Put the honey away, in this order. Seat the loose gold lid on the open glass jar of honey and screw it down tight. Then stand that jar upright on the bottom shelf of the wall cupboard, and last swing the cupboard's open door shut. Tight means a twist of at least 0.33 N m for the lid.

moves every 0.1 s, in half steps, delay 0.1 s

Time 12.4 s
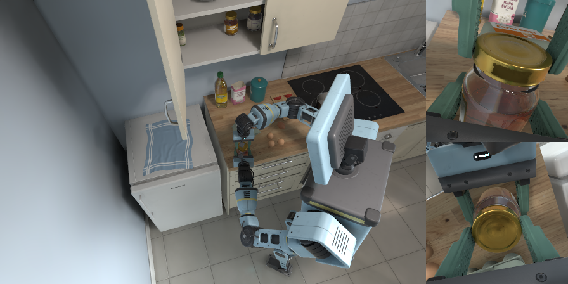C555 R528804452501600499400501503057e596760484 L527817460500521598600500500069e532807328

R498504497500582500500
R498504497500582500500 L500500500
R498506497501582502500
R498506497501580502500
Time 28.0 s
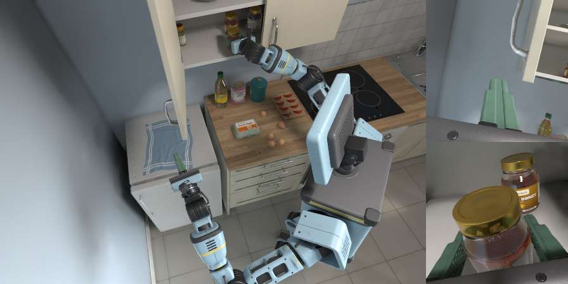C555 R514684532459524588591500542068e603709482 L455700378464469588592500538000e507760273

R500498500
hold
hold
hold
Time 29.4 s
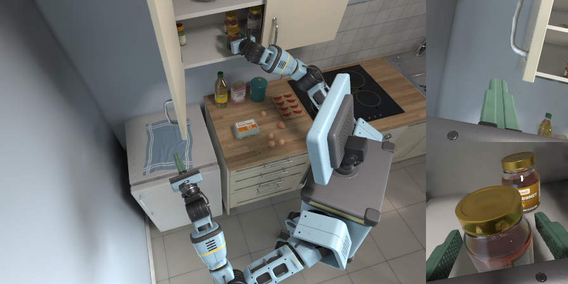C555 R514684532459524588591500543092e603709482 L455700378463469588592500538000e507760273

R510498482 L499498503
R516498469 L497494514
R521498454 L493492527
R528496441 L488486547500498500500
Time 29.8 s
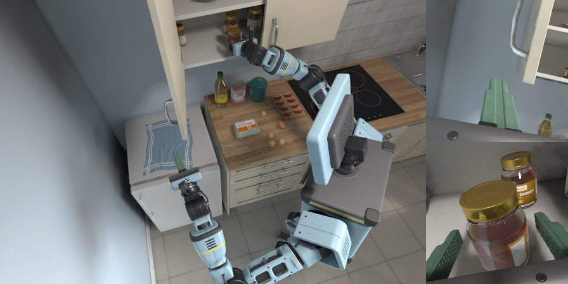C555 R517683525459524588591500543092e606709484 L455699381464469588592500538000e505760276

R534496433500500500494 L483482561
R541500433500498500500 L482478571500498500500
R548504436500494500482 L485478572
R556510443500490500500 L498482562500498500500
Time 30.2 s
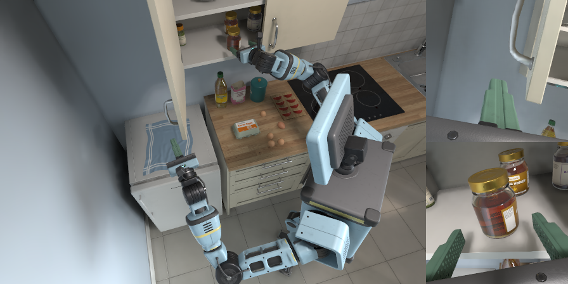C555 R524683512457523587590500544080e610708486 L452695393463469587592500539000e501760288

R566514446500486500481 L513486546
R574520448501482502500 L533492527
R579522450501478502477 L548496513
R580522451501478502500e579520527 L560498510500498500500
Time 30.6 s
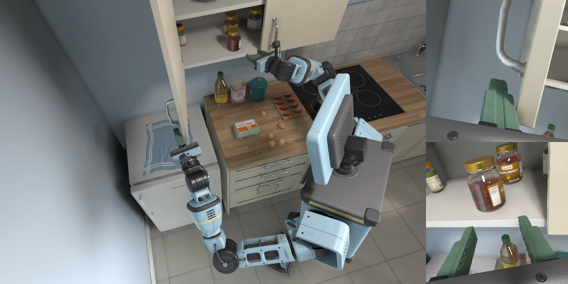C555 R539686500447521582584500554047e621711492 L456693402462469587592500540000e499760300

R582522453501478502477e581520521 L567498511
R582522453501478502500e580522517 L574498514
R579522452500478500485 L579498515
R570520458500480500500 L582500520500504500500e506520529
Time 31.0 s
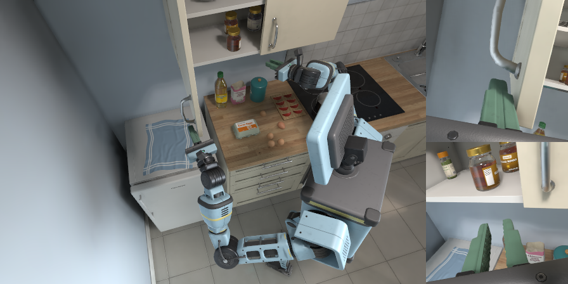C555 R559691488433518572573500568004e643717497 L473693405461469587591500541000e501769307

R560514464501484502495 L585498525500508500500e504512530
R543510474501490502500 L585500533500510500500e505508535
R524508486500494500500 L584502538499514498500
R510502494 L581498542497518499500
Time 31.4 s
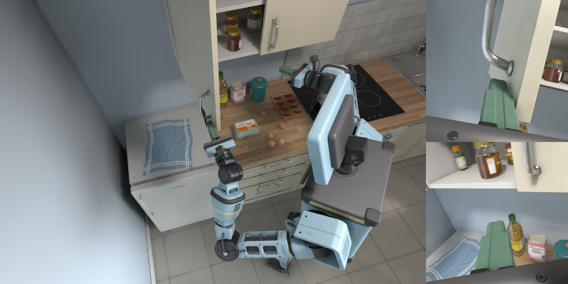C555 R569693482427517566567500574000e653720497 L491692411468469589594500534000e502770314

R502502499499498498500 L579500546495520499500
R500500500 L577500550492522498500
L576500552492524498500
L572500557492522498500e499472540
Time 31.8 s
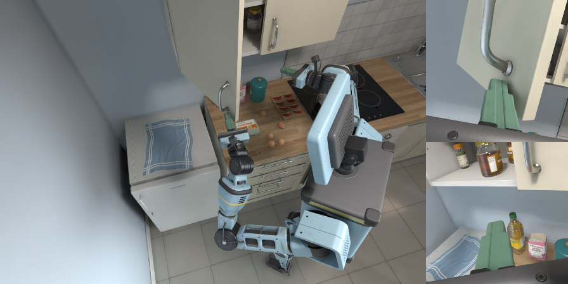C555 R569694482426517565566500575000e653720497 L508693421482474595598500519000e502767323

L568500562490520499500
L563500565490520499500
L560500569490518499500
L557500571491516501500
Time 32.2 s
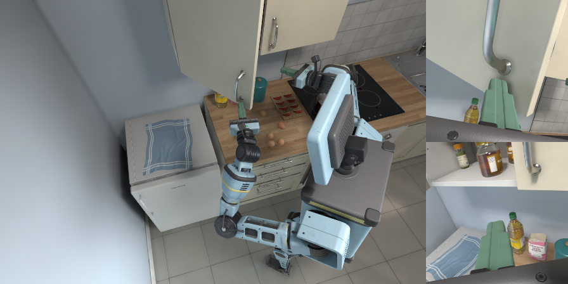C555 R569694482426517565566500575000e653720497 L522693436496482598600500504000e504761335

L552500571493516500500
L544500569496514500500
L538500566497512499500e516478546
L531500556500508500500
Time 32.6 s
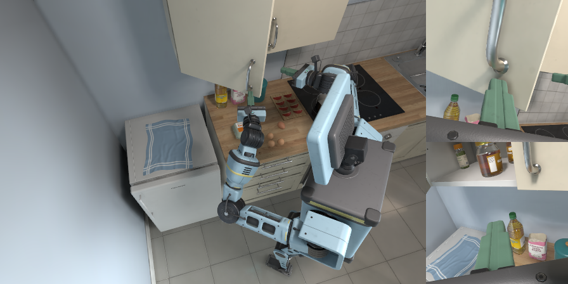C555 R569694482426517565566500575000e653721497 L532693451506486599600500494000e507756346

L522502545500506500500
L516500530500504500500
L509500518
L502500508
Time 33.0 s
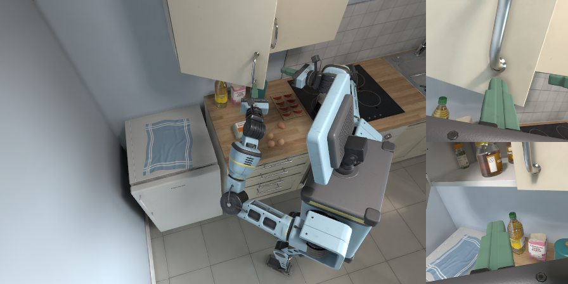C555 R569694482426517565566500575000e653721498 L536693458510486599600500490000e510754351

hold
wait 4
R501500502
hold
hold
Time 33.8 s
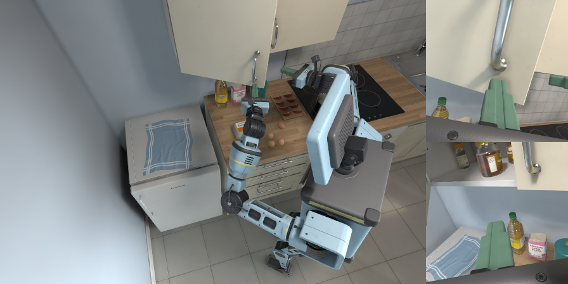C555 R569694482426517565566500575000e653721498 L536693458509486599600500491000e510754352

hold
L498500489
R499500498 L498502478
R494500487 L496506458500502500500
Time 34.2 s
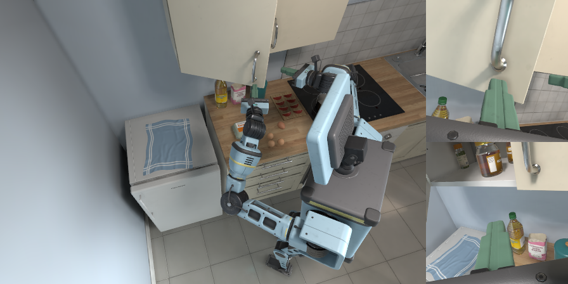C555 R569694482426517565566500575000e653721498 L536693457509486599600500491000e510755352

R488500472 L493510439498502501511
R477500451 L492518421496500500500
R469500430e431452486 L493524411493500500533e472514426
R461500412503500501500e427428472 L492532409488500500500
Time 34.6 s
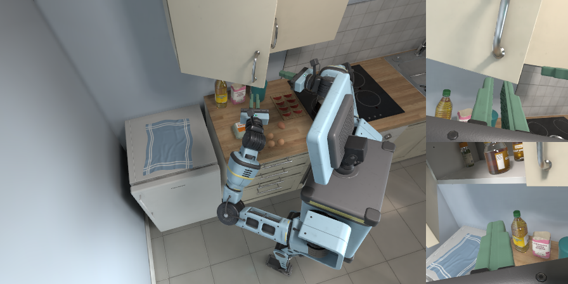C555 R564694473426518565566500575000e643714496 L534697440510489599600500490025e504759338

R455498403e431408455 L492538409485500502534
R453498402e439402441 L492542409482500501500e490502448
R451498408e446406430 L494542408480502502538e485500406
R447502420e448420429 L492548409480502502500e487492389
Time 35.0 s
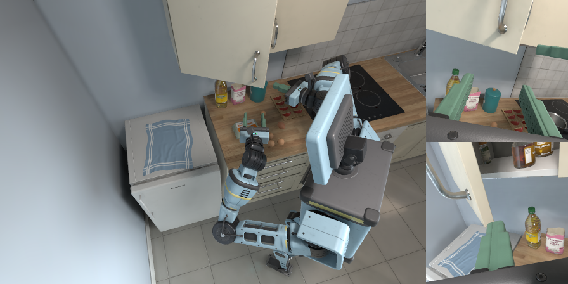C555 R555694454426517565566499575000e632699488 L533704423510500600600500490066e501761325

R444494431e454434432 L494538408482502501530e497488394
R438506463e455472460 L493548423481500500500
R440500497e465496481 L494532436485500502511
R445502533 L496524458488500500500
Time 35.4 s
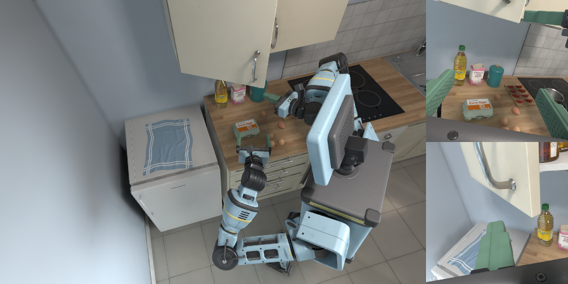C555 R541694443426517565566499575000e619686474 L531714403510514599600500490110e499760299

R455500553 L499514475493500500500
R474498565501500502500 L500506488
R492500568 L501502497498502501500
R511500568500500500500
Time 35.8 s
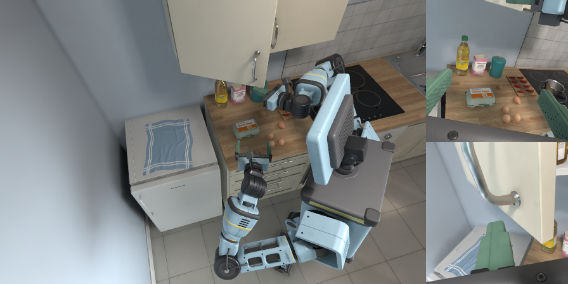C555 R534694454426517565566500575000e620690478 L531716399510517598600500490110e500760295

R522500571500502500500e552528536
R524500574500504500500e551526530
R521500574500506500500e546530530 L500500500
R517498574500508500500e537526522
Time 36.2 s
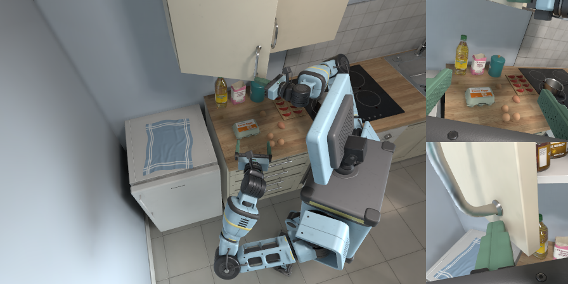C555 R539693471428516567568500573000e632698487 L531716399510517598599500489110e500760295

R510504575500510500500e529528520
R508498572500508500500e531522516
R506502569500508500500
R505498562500508500500
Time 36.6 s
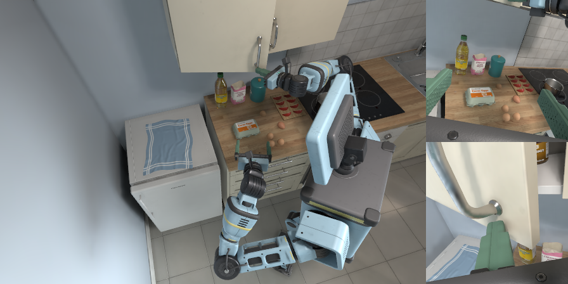C555 R541693487432517572573500569000e639704491 L531716399510517598599500489110e500760295

R499502557500508500500
R497500553500508500500
R498500550500508500500
R497500549500506500500
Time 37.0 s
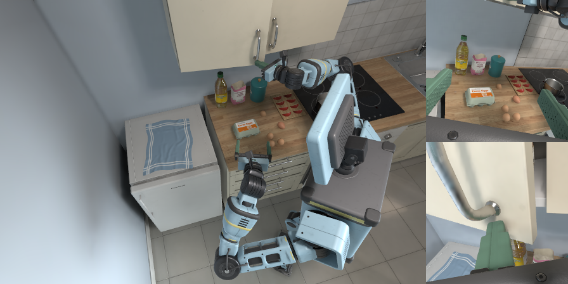C555 R541694499437517576577499564000e640707493 L531716399510517598599500490110e500760295

R496500544500506500510
R498500532501504502508
R504502514501502502526
R517506490500502500500e514496501
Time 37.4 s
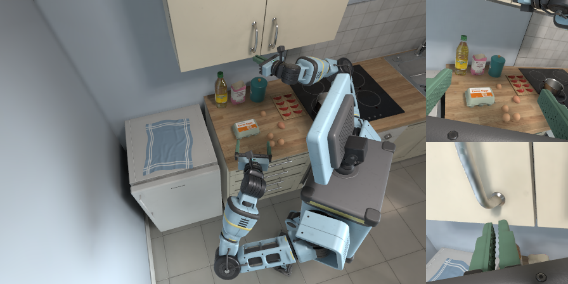C555 R541694506439517577579500562014e641709494 L531716399510517598599500490110e500760295

R531508467500502500540
R542512446500500500540
R550514435500500500540 L500500500
R549514438500500500540
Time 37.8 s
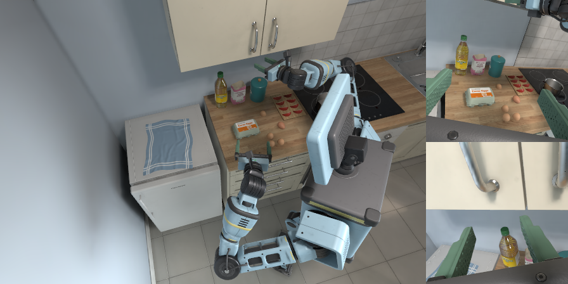C555 R549696496439516578579500562071e644708494 L531716399510517598599500490110e500760295

R543514444497500499538e511490496
R532510460e510488494
R519504474
R507508489
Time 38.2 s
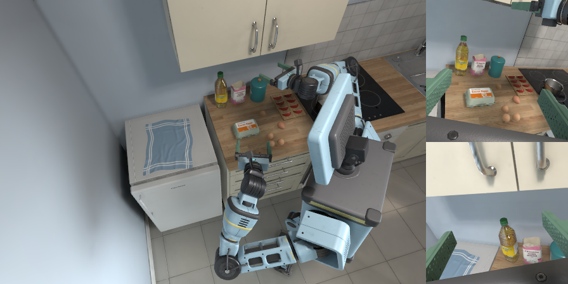C555 R557699486439517578579500562109e647706493 L531717399510517598599500490110e500760295

hold
hold
hold
hold
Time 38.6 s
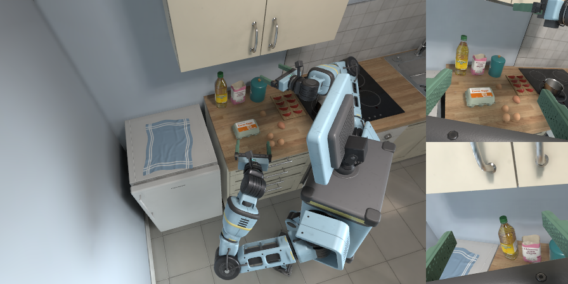C555 R557699486439517578579500562109e647706493 L531716399510517598599500490110e500760295

hold
hold
hold
hold
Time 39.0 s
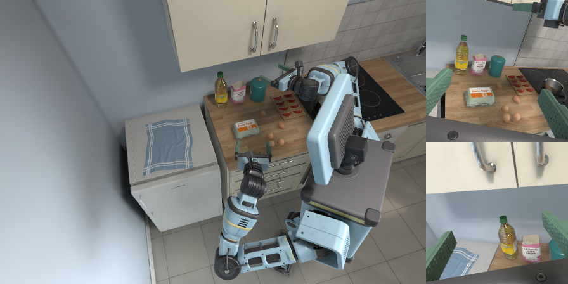C555 R557699486439517578579500562109e646706493 L531716399510517598599500490110e500760295

hold
hold
hold
hold
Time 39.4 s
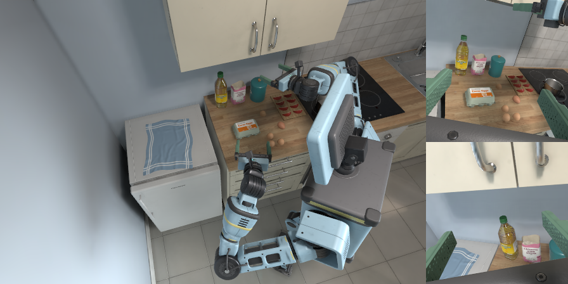C555 R557699486439517578579500562109e646706493 L531716399510517598599500490110e500760295

done
